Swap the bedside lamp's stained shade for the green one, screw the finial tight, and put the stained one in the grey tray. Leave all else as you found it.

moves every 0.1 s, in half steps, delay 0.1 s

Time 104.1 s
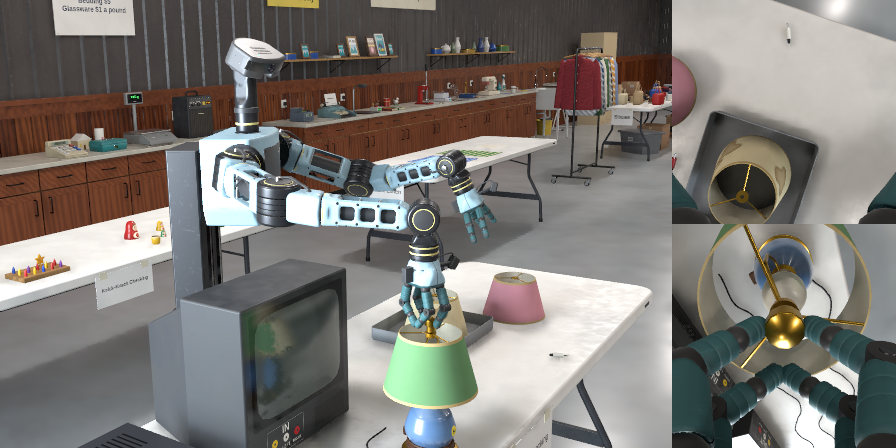C513 R543637633500600500556500417020t519482630i519519631m481505627r481493627e468576651 L603628783544589487471500404112t519594613i519406613m481406613r481593614e516594832

R496498529501660498500
R501498529501660498500
R506498527502660501500
R511498525502660501500
R515498520500660500500
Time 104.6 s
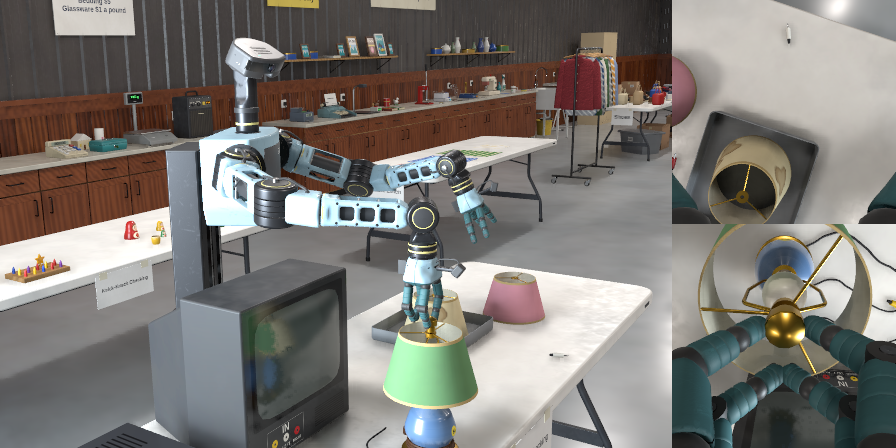C513 R543637638500600500442500419020t519483630i519519631m481505627r481493627e467577650 L603628783544589487471500404112t519594613i519406613m481406613r481593614e516594832

R517498516500660500500e527500514
R519498511500660500500e528498517
R522498505500660500500
R522498501500660500500
R519498495500660500500
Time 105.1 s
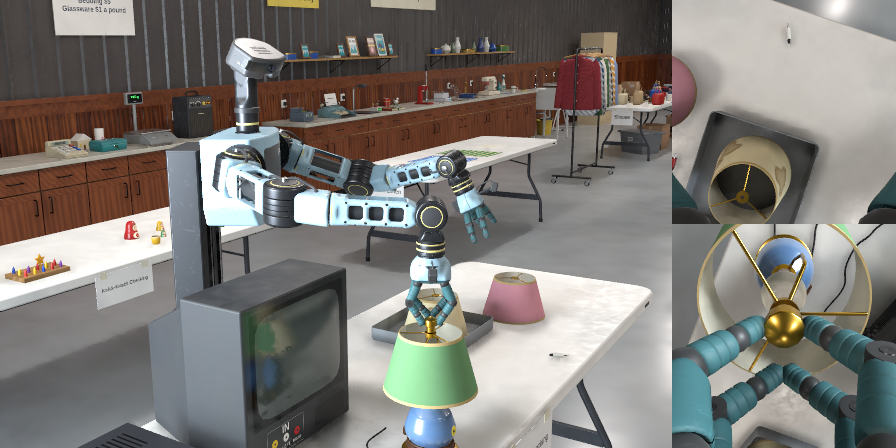C513 R548637640500600500401500517020t519482631i519519631m481505627r481493627e471577652 L603628783544589487471500404112t519594613i519406613m481406613r481593614e516594833

R517498490500660500500
R513498486500660500500
R509498484500660500500
R504498482498660499500
R498498479498660499500
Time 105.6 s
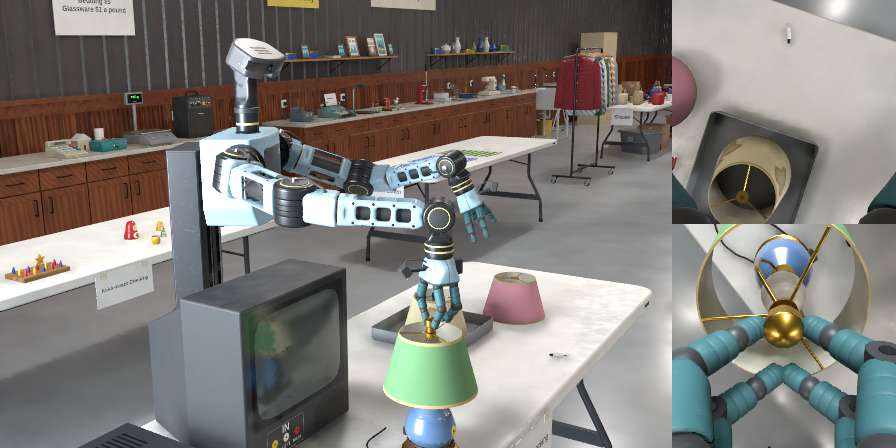C513 R551637636500600501472499596020t519482631i519518631m481505627r481493627e476577656 L603628783544589487471500404112t519594613i519406613m481406613r481593614e516594833

R492498479500660500500
R487498481500660500500
R483498484500660500500
R480498487500652500500t500512496i500482493m500492496r500508496
R484498493500610500500t500504499i500494498m500497499r500503499
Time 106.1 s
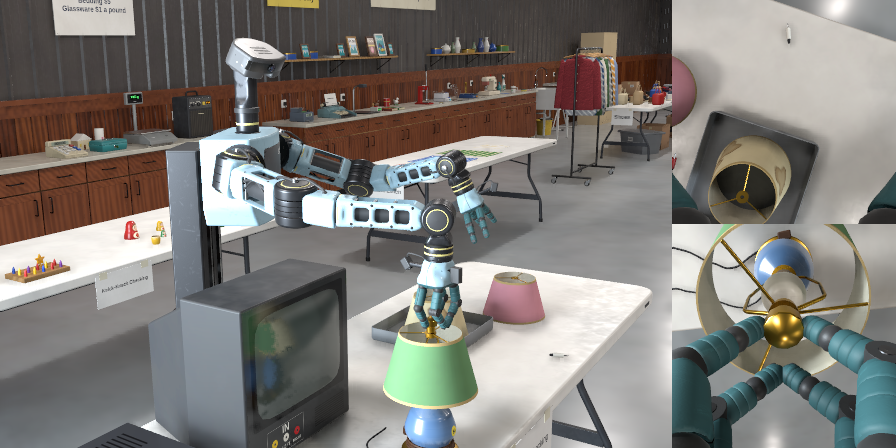C513 R550637632500600500574500568020t519482631i519518631m481505627r481493627e477578656 L603628783544589487471500404112t519594613i519406613m481406613r481593614e516594833

R487498499500562500500t500499500i500501500m500501500r500499500
R495498502t500497500i500503500m500503500r500497500
R497498503t500496500i500504500m500504500r500496500
hold
Ri500501500
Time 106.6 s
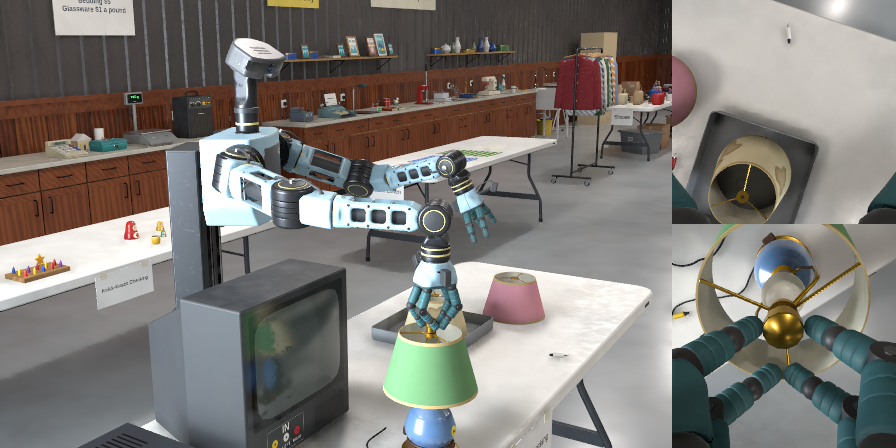C513 R549637631500600500593500536028t518478631i519522631m481508627r481490627e475578655 L603628783543589487471500404112t519594613i519406613m481406613r481593614e516594832

Rt500501500m500509502r500493502
Rt500501500m500511503r500491503
Rt500500501m500511503r500491503
Rt500499500r500493502
Rm500505501
Rm500503501
